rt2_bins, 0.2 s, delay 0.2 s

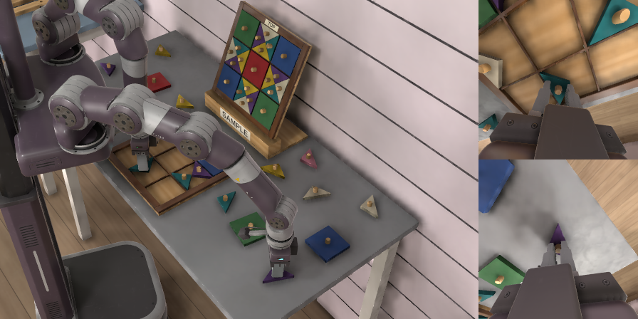R 463 -531 28, 0 0 -100, -29 -96 0, 13. L 223 -34 35, -1 1 -100, -30 -95 -1, 32. Base. Camera 29 -1441 1389, 24 68 -69, 95 -33 1

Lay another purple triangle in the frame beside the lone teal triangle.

0 128 128 135 128 128 128 255 128 128 134 128 128 128 168 128 128 128
